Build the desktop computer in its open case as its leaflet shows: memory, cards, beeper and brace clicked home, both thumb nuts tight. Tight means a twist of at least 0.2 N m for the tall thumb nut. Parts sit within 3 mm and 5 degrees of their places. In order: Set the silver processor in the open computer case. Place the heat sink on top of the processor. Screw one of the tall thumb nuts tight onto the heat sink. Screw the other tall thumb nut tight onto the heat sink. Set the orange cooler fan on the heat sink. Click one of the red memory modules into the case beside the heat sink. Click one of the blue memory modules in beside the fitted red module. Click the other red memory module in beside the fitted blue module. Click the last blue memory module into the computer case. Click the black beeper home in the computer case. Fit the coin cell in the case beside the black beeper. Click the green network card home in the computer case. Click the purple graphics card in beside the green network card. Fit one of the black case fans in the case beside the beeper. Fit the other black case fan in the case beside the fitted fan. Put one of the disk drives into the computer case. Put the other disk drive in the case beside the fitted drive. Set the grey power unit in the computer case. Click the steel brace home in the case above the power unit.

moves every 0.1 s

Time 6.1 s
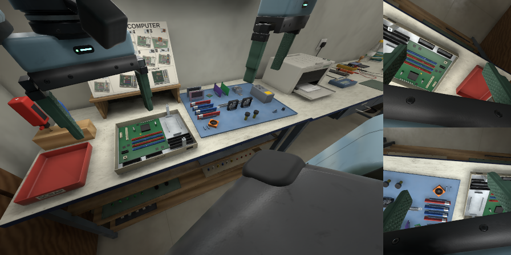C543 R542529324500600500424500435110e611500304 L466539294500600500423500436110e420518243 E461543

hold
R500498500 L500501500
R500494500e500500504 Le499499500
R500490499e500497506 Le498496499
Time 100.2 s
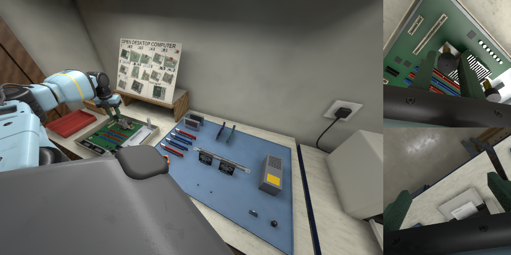C541 R600530192500600500433501574110e585504122 L391612395501600500600499507033e384547319 E549541

L500500500500488500500
L500500500500467500500e499501500
L500500500500453500500
L500500500500449501500
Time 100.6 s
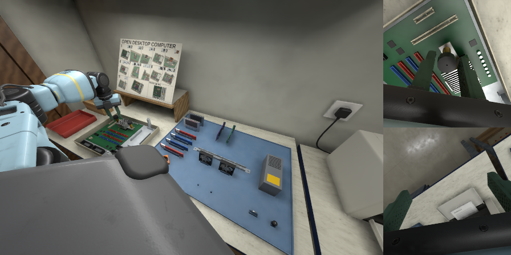C541 R600530192500600500433500574110e585504122 L391612395501600500588499548033e384547318 E549541

L500500500500449501500e499501500
L501500500500449500500
L500500500500449500500
L500500500500449500500
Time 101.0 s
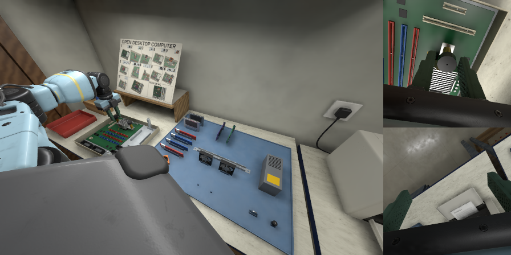C541 R600530192500600500433500574110e585504122 L391612395500600500528500596033e384547318 E549541

L500500500500449500500e499502500
L500500500500448500500
L500500500500448500500
L500500500500449500500
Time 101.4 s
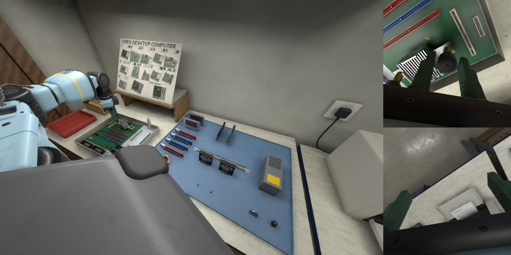C541 R600530192500600500433500574110e585504122 L391612395500600500461499592033e384547318 E549541

L500500500500449500500e500501501
L500500500500449500500
L500500500500448500500
L500500500500449500500
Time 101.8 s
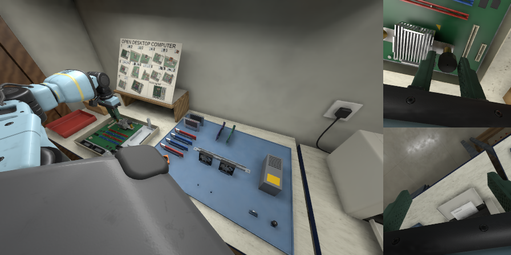C541 R600530192500600500433500574110e585504122 L391612395499600500404499528033e384546319 E549541

L500500500500449500500e500502502
L500500500500448500500
L500500500500449500500
L500500500500449500500
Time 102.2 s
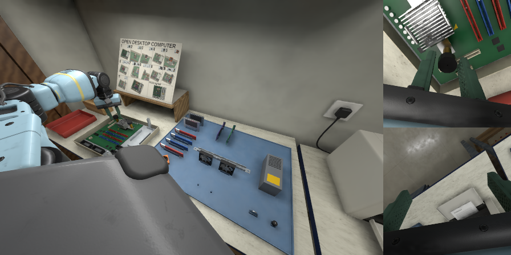C541 R600530192500600500433501574110e585504122 L391612395499600500412499452033e384546319 E549541

L500500500500449500500
L500500500500448500500e500502501
L500500500500448500500
L500500500500449500500
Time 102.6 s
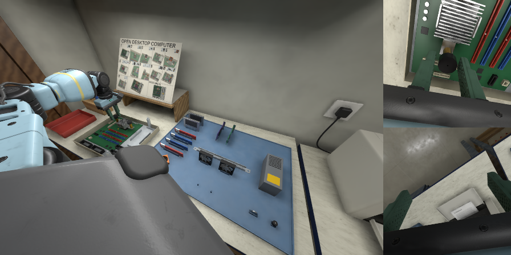C541 R600530192500600500433501574110e585504122 L391611395500600499471499404033e384546319 E549541

L500500500500460500500
L500500500500481500500
L500500500
hold
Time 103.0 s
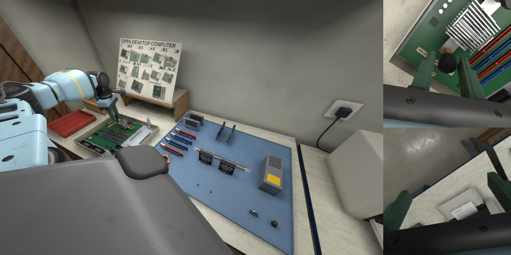C541 R600530192500600500433501574110e585504122 L391611395500600499508499400033e384545319 E549541

L500501499500500500467
hold
L500500500
hold
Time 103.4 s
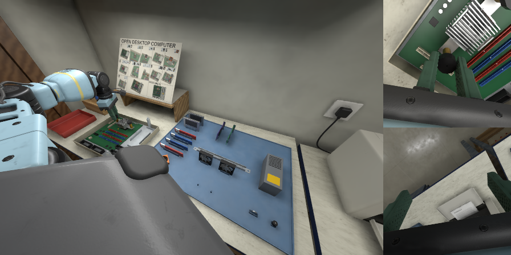C541 R600530192500600500433501574110e585504122 L391611394500600499508499400025e384545319 E549541

L500500500500504500500
L500500500500522500500
L500500500500541500500e499503500
L500500500500550500500
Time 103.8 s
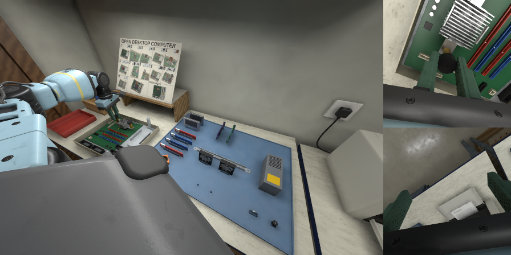C541 R600530192500600500433500574110e585503122 L391611394500600499484499401025e384546319 E549541

L500500500500551500500
L500500500500551500500
L500500500500551500500
L500500501500551500500e499502500
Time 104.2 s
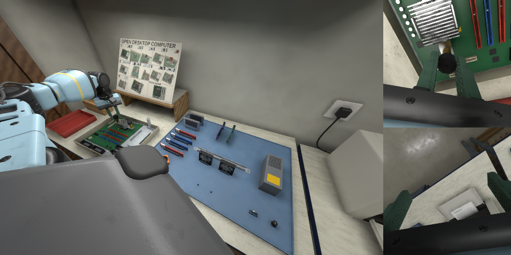C541 R600530192500600500433500574110e585504122 L391612394499600500414499449025e384546319 E549541

L500500501500551499500
L500500501500552500500
L500500501500552500500
L500500501500552500500e499502499
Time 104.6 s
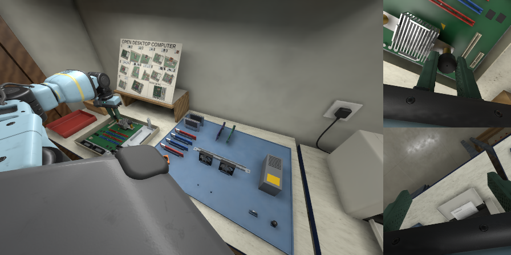C541 R600530192500600500433500574110e585504122 L391612395499600500403499525025e384546319 E549541

L501500501500552500500
L501499501500552500500
L501499501500551500500
L501499501500551500500e499502500
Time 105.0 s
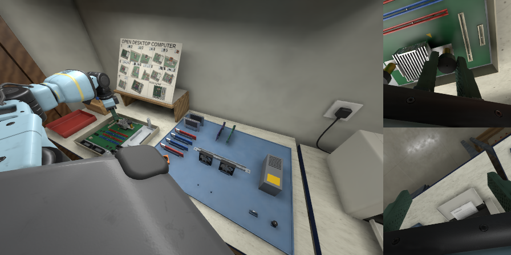C541 R600530192500600500433501574110e585504122 L391612394499600500449499586025e384546319 E549541

L501499501500552499500
L501499500500552499500
L501499500500551500500
L501499500500551500500
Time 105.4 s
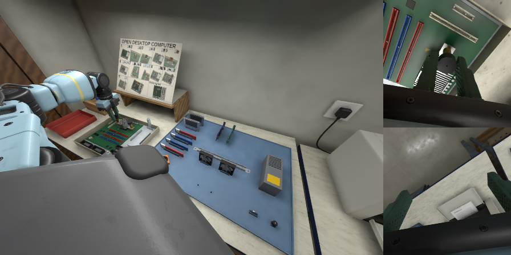C541 R600530192501600500433501574110e585504122 L391612395500600500525500597025e384546318 E549541

L501499500500552500500e499502500
L501499500500551500500
L501499500500552499500
L501499500500552499500
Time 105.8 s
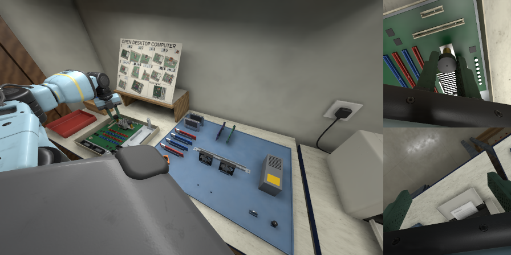C541 R600530192500600500433501574110e585504122 L391612395500600500586500551025e384547318 E549541

L501499500500548500500e500502501
L501499499500530500500
hold
hold
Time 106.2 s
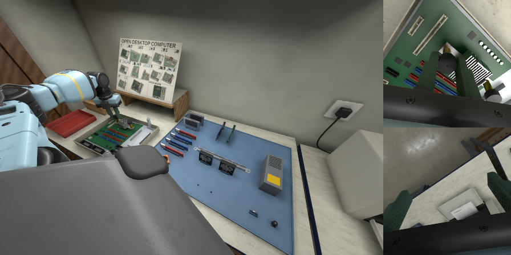C541 R600530192500600500433501574110e585504122 L391612395500600500600500507025e384547318 E549541

hold
L501499499500500500514
L501499499500500500508
hold
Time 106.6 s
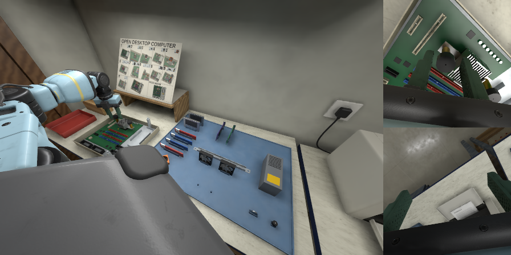C541 R600530192500600500433500574110e585504122 L391611394500600500600500506039e383547318 E549541

L499500500
hold
hold
hold
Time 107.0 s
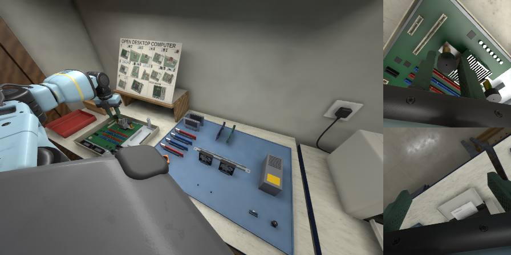C541 R600530192500600500433501574110e585504122 L391612395500600500600500507033e384547318 E549541

hold
L500500500500488500500
L500500500500468500500
L500500500500454499500
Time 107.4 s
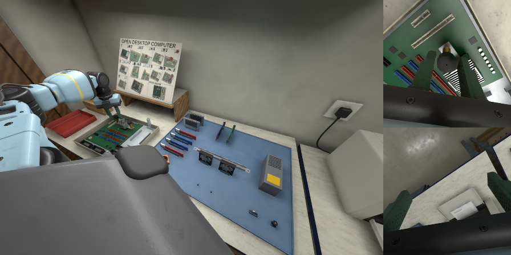C541 R600530192500600500433500574110e585504122 L391612395500600500593500538033e384546318 E549541

L500500500500449499500e499501500
L500500500500448500500
L500500500499449500500
L500500500499448500500
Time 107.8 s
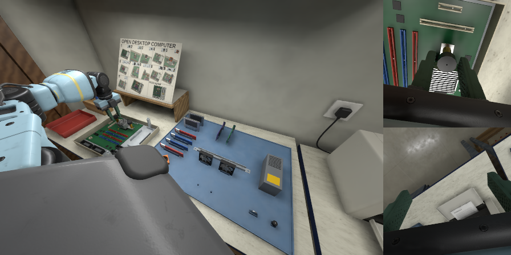C541 R600530192500600500433500574110e585504122 L391612395500600500538500592033e384546318 E549541

L500500500500449500500e499502500
L500500500500449500500
L500500500500448500500
L500500500500449500500
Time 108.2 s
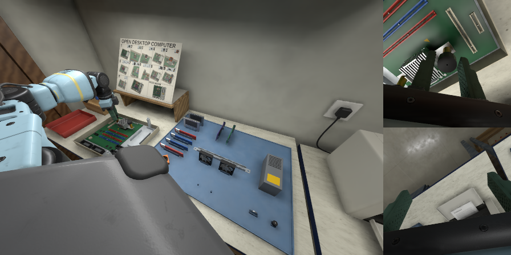C541 R600530192500600500433500574110e585504122 L391612395500600501471499596033e384546318 E549541

L500500500500449500500e499501500
L500500500500448500500
L500500500500448500500
L500500500500449500500
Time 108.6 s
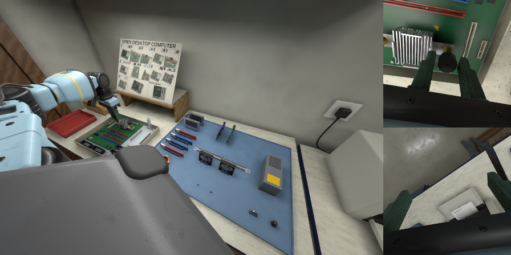C541 R600530192500600500433500574110e585504122 L391612395500600501412499547033e384546318 E549541

L500500500500449500500e500502501
L500500500500448500500
L500500500500448500500
L500500500500448500500
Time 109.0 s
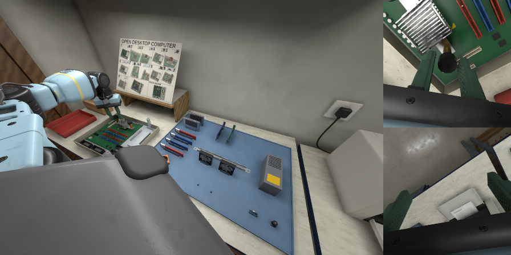C541 R600530192500600500433501574110e585504122 L391612395499600500404499471033e384546319 E549541

L500500500500449499500e499501500
L500500500500449499500
L500500500500449500500
L500500500500448500500
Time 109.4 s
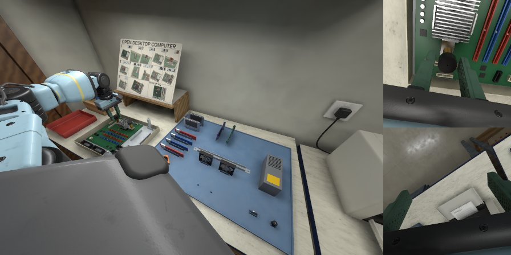C541 R600530192500600500433500574110e585504122 L391612395500600500462500407033e384546319 E549541

L500500500500449500500e499502499
L500500500500461500500
L500500500500482500500
L500500500500495500500
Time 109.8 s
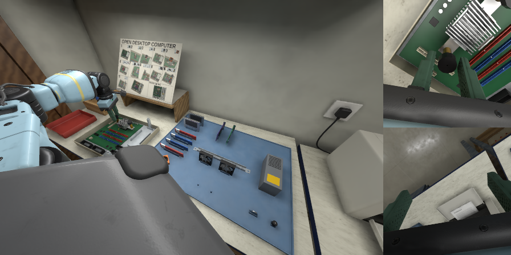C541 R600530192500600500433500574110e585504122 L391612395500600500507500400033e384547319 E549541

hold
hold
L500500500500501500467
hold
hold
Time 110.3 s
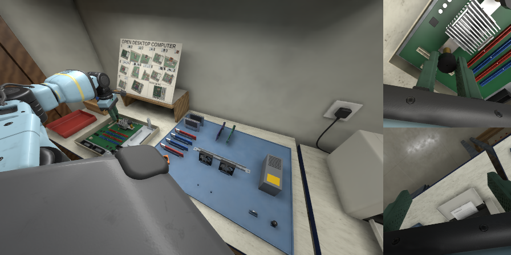C541 R600530192500600500433500574110e585504122 L391612395500600500507500400025e384547319 E549541

hold
L500500500500503500500
L500500500500522500500
L500500500500541500500
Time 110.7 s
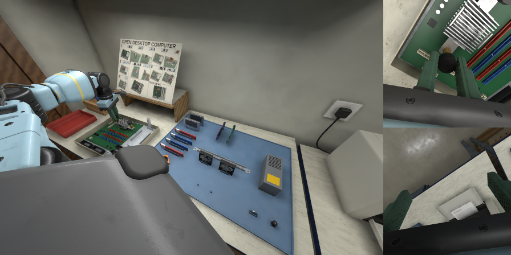C541 R600530192500600500433500574110e585504122 L391612395500600500492500400025e384546319 E549541

L500500501500550500500
L500500501500551500500e500501501
L500500501501551500500
L500500501501551500500
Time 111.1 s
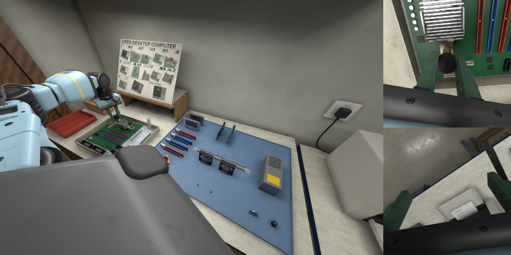C541 R600530192500600500433500574110e585504122 L391612395500600500425500433025e384547319 E549541

L500500501500552500500e499502499
L500500501500551500500
L500500501501551500500
L500500501501552500500
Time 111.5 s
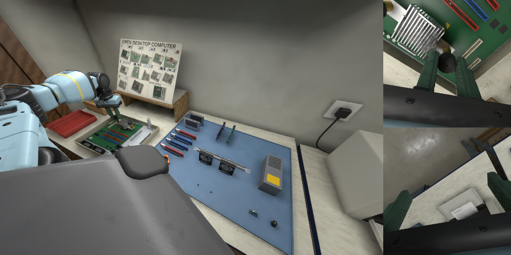C541 R600530192500600500433500574110e585504122 L391612395500600500400500506025e384547319 E549541

L500500501500552500500
L501500501500551500500e499503500
L501500501501551500500
L501500501501552500500
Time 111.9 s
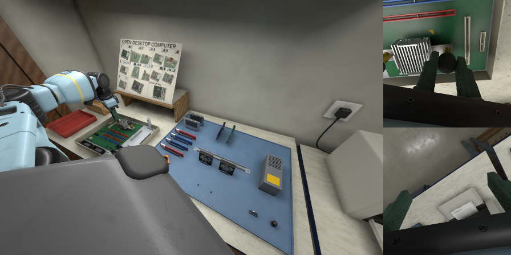C541 R600530192500600500433500574110e585504122 L391612395500600500434500575025e384547318 E549541

L501500501500551500500
L501500501500552500500
L501500501501551500500e499502499
L501500501501552500500
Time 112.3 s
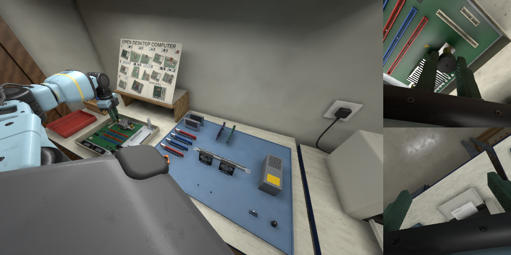C541 R600530192500600500433500574110e585504122 L391612395500600500506500600025e384547319 E549541

L501500501500552500500
L501500500500552500500
Re501500500 L501500500501551499500e499503499
L501500500500552500500
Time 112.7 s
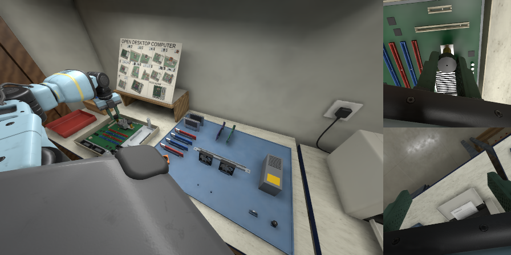C541 R600530192500600500433501574110e585504122 L391612395500600500575500567025e384547319 E549541

L501500500500552500500
L501500500500548500500
L501500500500530500500
hold
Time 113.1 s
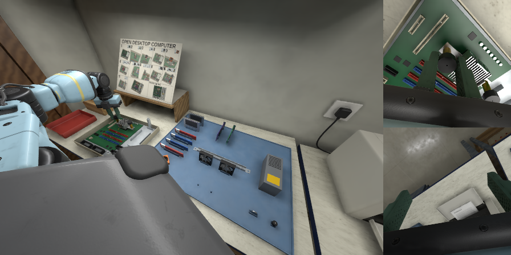C541 R600530192500600500433501574110e585504122 L391612395500600500600500508025e384547319 E549541

hold
hold
L501500500500500499514
L501500500500500499508
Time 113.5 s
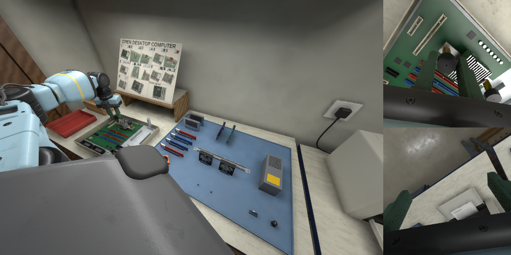C541 R600530192500600500433500574110e585504122 L391612395500600500600500506029e384547319 E549541

L500500500500500500500
hold
L499500500500488500500
L500500500500467500500e498502499
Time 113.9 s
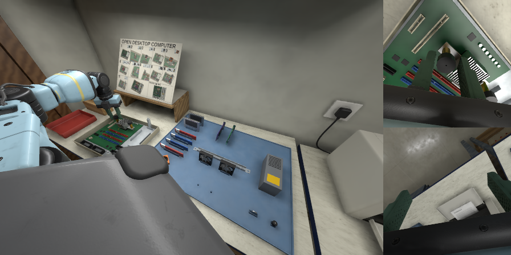C541 R600530192500600500433500574110e585504122 L391612395501600500598499520033e384547319 E549541

L500500499500453500500
L500500500500449500500
L499500500500449500500
L500500500500448500500e499501500
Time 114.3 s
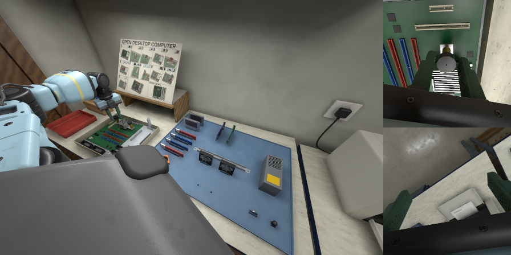C541 R600530192500600500433500574110e585504122 L391612395500600501556499583033e384547319 E549541

L500500500500449500500
L500500500499449500500
L500500500499448500500
Re500500499 L500500500500448500500e500502500
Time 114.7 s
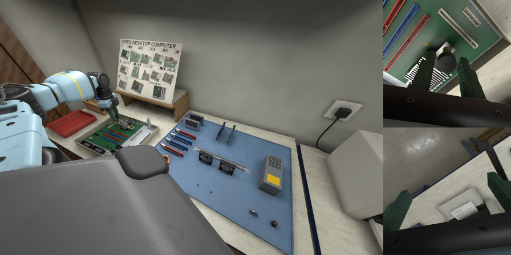C541 R600530192500600500433500574110e585504122 L391612395500600500491500600033e384546319 E549541

L500500500500449500500
L500500500500449500500
L500500500500449500500
L500500500500449500500e499502500
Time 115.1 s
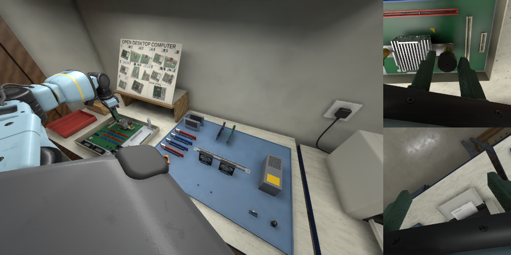C541 R600530192500600500433500574110e585504122 L391612395500600501417500556033e384547319 E549541

L500500500500448500500
L500500500500448500500
L500500500499449500500
L500500500500449500500
